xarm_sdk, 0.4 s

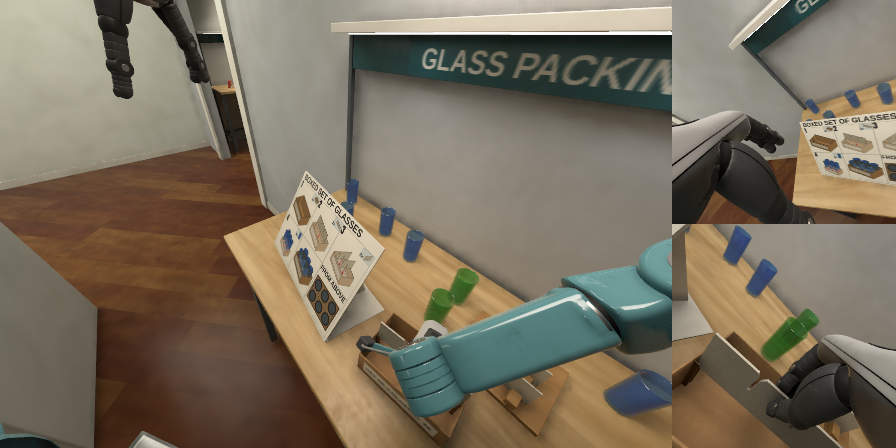R 371 -80 106, 5 -1 -100, 90 -43 5, 0, tips 15 39 124, 20 52 126, 4 52 125. L 397 329 573, 0 0 -100, -100 0 0, 96, tips 15 12 123, 21 -106 124, 4 -106 125. Base. Camera 122 24 618, 75 22 -62, 28 -96 0
right.set_servo_cartesian([371.5, -80.3, 105.6, 176.9, -0.8, 64.5])
right.set_gripper_position(0)
right.move_thumb(15.1, 39.3, 124.3)
right.move_index(20.3, 52.4, 125.6)
right.move_middle(3.6, 52.3, 125.5)
left.set_servo_cartesian([396.9, 329.1, 573.4, 179.9, 0.0, -90.0])
left.set_gripper_position(850)
left.move_thumb(15.2, 12.0, 123.1)
left.move_index(21.2, -105.7, 124.2)
left.move_middle(4.1, -106.2, 125.3)
base.move(0.0, 0.0, 0.0)

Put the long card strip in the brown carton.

right.set_servo_cartesian([371.6, -80.3, 82.5, 176.9, -0.7, 64.5])
right.move_thumb(17.0, 52.4, 119.4)
right.move_index(19.8, 43.6, 122.2)
right.move_middle(3.8, 47.4, 123.3)
left.set_servo_cartesian([397.0, 329.2, 573.4, 179.9, 0.0, -90.0])
